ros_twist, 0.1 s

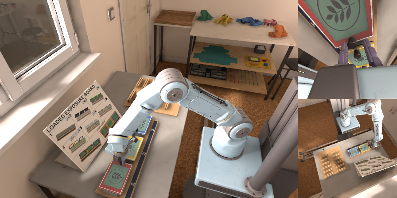R 534 234 816, 1 1 -100, 98 -18 0, 35. Base. Camera 244 689 1665, 24 -72 -65, -95 -30 -1

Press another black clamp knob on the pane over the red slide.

twist: {linear: {x: -0.007, y: 0.007, z: 0.055}, angular: {x: 0.00, y: 0.00, z: 0.00}}
gripper: {position: 0.035}
cmd_vel: {linear: {x: 0.000, y: 0.000}, angular: {z: 0.00}}
